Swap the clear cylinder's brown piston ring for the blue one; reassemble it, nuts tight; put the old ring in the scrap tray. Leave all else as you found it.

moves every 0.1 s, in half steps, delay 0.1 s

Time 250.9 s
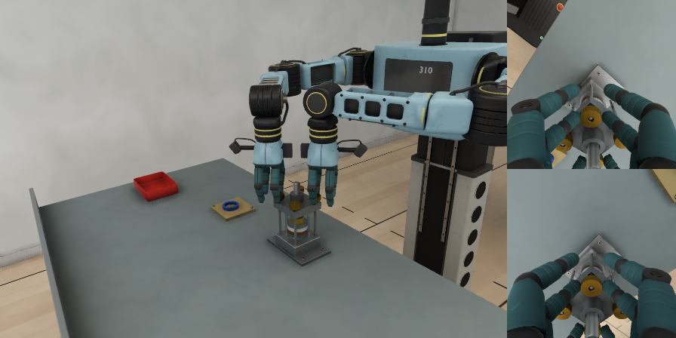C522 R505596453500600499532501595026t519479631i519521631m481520631r481479631e521541528 L535596445500600500462500407026t519521631i519479631m481480630r481521631e602543409

R516500517501638498500t500505500i500495500m500496501r500505500 L486500487500628500500t500495500i500504500m500498501r500495500
R515500511501598498500m500501500 L490498493499590502500
Rt500503500i500498500m500501500r500502500 Lt500495500i500504500
R505498504t500501499i500497499m500496499r500504499 L500498500t500499499m500504499r500497499
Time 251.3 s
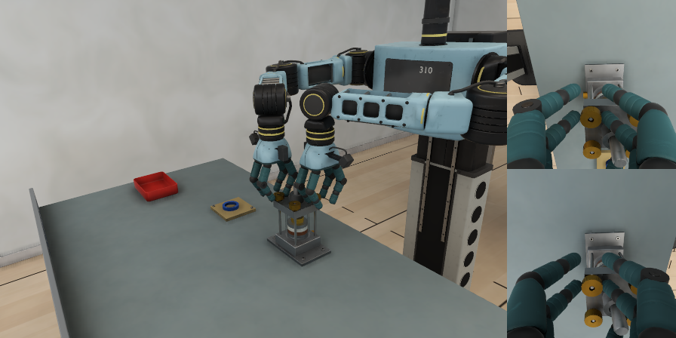C522 R508596455500600500588500547020t519482631i519518631m481520631r481481631e520542532 L533596443501600500411501454021t519518631i519481631m481478631r481519631e602543410

R503498504t500504498i500493497m500490497r500508497 Lt500497498i500506498m500509497r500492497
Rt500506497i500489496m500487496r500512495 Lt500495497i500510496m500514495r500488495
Rm500488496 Lt500494498i500510496m500513496r500487495
Rt500505498i500492497m500486495r500513495 Lt500496499
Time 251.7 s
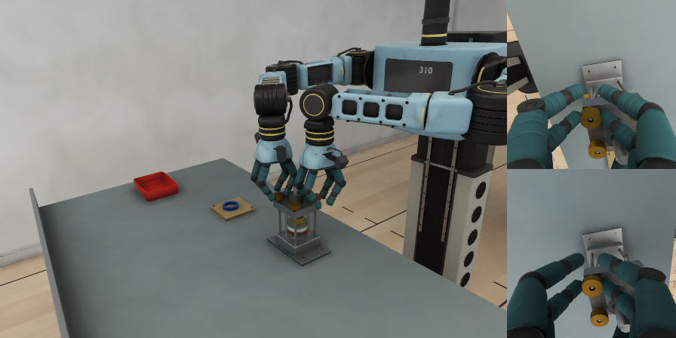C522 R508596456500600500592500539011t519486629i519512629m481519631r481483631e520542532 L532596442500600500408500461011t519514629i519487629m481481630r481517631e602543410

Ri500496499m500486496 Li500503499
R498498499499476502500t500502500 L505498503500476500500
R493498497499432502500 L512498508500436500500
R488498492500392500500 L515498511500400500500
